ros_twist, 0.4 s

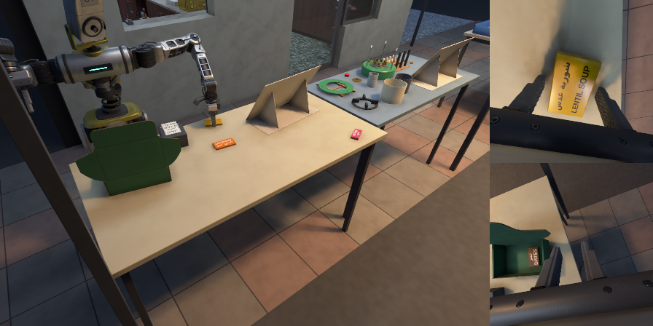R 425 -269 395, 52 0 -85, 0 -100 0, 30. L 187 491 16, 1 0 -100, -96 29 -1, 76. Base. Camera 1569 -20 881, -70 36 -62, 46 89 -1

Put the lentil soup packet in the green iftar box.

right_twist: {linear: {x: 0.000, y: 0.000, z: 0.000}, angular: {x: 0.00, y: 0.00, z: 0.00}}
right_gripper: {position: 0.030}
left_twist: {linear: {x: -0.001, y: 0.002, z: -0.001}, angular: {x: 0.00, y: 0.00, z: 0.00}}
left_gripper: {position: 0.070}
cmd_vel: {linear: {x: 0.000, y: 0.000}, angular: {z: 0.000}}
